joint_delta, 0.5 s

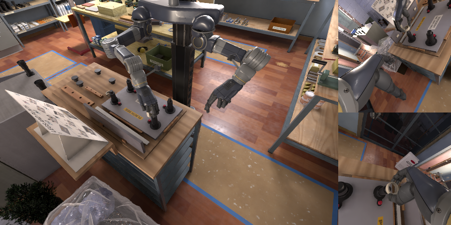R joints -3 90 -81 56 84 -61 2, 570 156 1008, 0 0 -100, 54 84 0, 34, tips 15 21 124, 24 70 126, 6 69 125, -10 43 56, -22 42 51. L joints 82 82 -59 80 101 -91 -39, 449 440 1068, 0 0 -100, -79 62 0, 96, tips 15 12 123, 23 -106 124, 6 -106 125, -10 -40 66, -22 -39 60. Torso joints 557. Base. Camera 1001 509 1605, -57 -34 -75, -48 88 -4

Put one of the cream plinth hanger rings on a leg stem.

R500478499497495513479485t502522494i498487497m500491497r500500500l500500500 Lt500500500i500500500r500500500l501501500 B500500500
